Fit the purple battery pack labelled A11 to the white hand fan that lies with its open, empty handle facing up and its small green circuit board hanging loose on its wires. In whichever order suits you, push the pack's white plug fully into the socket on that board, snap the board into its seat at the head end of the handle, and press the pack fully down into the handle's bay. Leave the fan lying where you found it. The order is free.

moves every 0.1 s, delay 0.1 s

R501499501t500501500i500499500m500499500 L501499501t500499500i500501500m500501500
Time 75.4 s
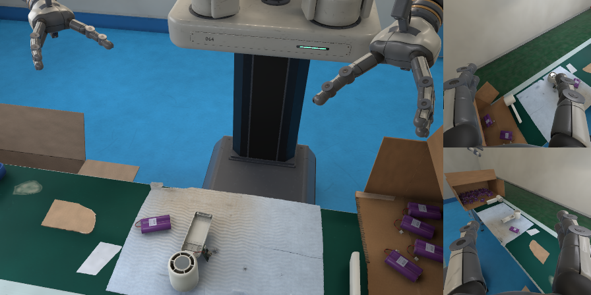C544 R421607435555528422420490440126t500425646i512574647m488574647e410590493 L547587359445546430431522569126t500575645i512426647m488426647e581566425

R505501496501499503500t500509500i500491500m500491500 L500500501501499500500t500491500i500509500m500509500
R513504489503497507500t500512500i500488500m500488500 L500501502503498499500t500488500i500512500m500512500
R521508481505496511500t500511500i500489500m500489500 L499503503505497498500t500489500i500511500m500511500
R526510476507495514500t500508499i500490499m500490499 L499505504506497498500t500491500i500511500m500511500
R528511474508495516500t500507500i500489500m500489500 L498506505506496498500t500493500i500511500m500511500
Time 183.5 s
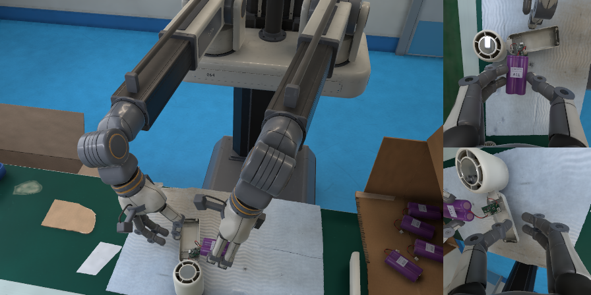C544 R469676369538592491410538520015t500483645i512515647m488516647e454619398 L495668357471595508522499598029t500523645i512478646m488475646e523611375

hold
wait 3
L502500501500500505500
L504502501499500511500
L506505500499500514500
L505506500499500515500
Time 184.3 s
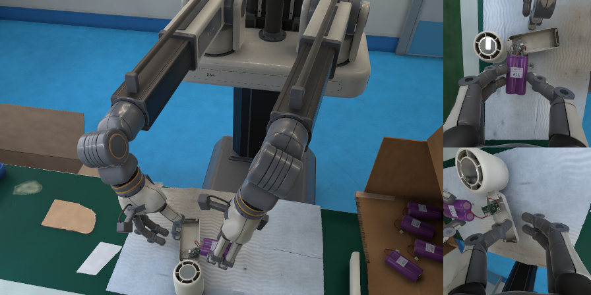C544 R469676369538592492410538520015t500483645i512515647m488516647e454619398 L496669357464593507522501598029t500523645i512478646m488475646e527613376

L504506499499500516500
L502505499499501516500
L501506498499501515500
L500505498499501514500
L500504499499501511500
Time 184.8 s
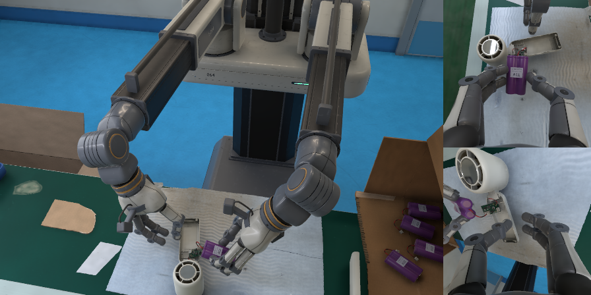C544 R469676369538592491410538520015t500483645i512515647m488516647e454619398 L496673356440580507521508597029t500523645i512478646m488475646e541623376

L500502500499501508500
L500501500499501505500
hold
hold
hold
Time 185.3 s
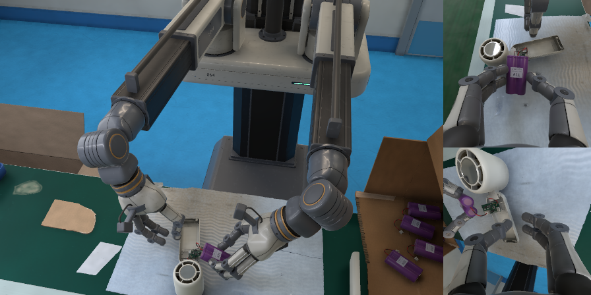C544 R469676369538592492410538520015t500483645i512515647m488516647e454619398 L496674355430571507522512597029t500523645i512478646m488475646e545629375

hold
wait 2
L499495501500499495500
L497492502499498490500
L496490502498497488500
L496490502498497486500
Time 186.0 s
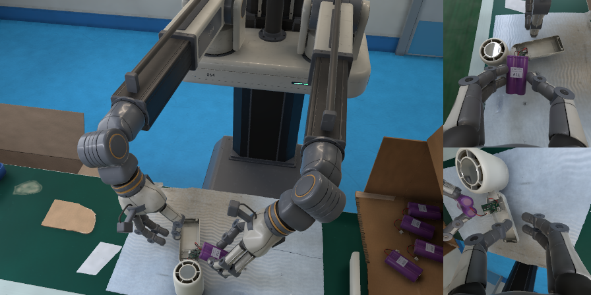C544 R469676369538592491410538520015t500483645i512515647m488516647e454619398 L495673356437577505521511597029t500523645i512478646m488475646e542626376

L495490502498497485500
L493490502499497485500
L492491502500497487500
L492493502501498488500
L494494502501498490500
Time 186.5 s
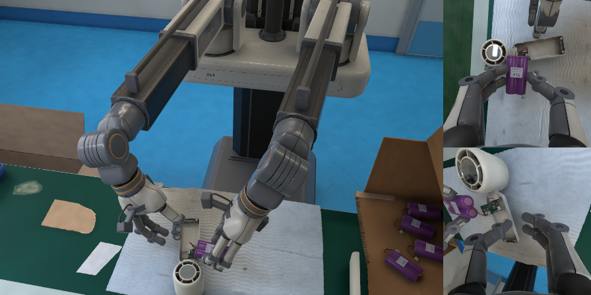C544 R469676369538592492410538520015t500483645i512515647m488516647e454619398 L492669356458591501518508598029t500523645i512478646m488475646e529615379

L496495502501499493500
L498496501500499496500
hold
hold
hold
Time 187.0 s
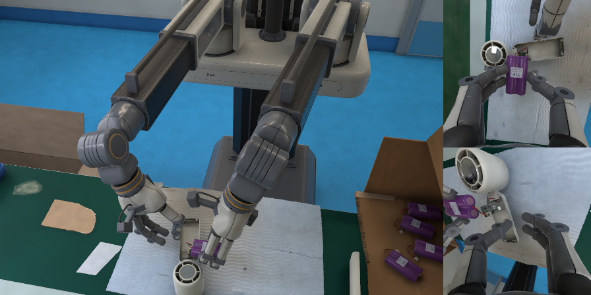C544 R469676369538592491410538520015t500483645i512515647m488516647e454619398 L491668356467594500517505598029t500523645i512478646m488475646e522612379

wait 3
R499499499498500498500 L505499502499499497500
R498500497497499496500 L509499502498498494500
R497501496495498495500 L511499503497497492500
R497501496494498494500 L510500504497497490500
R496501496493498493500 L507501505497496488500
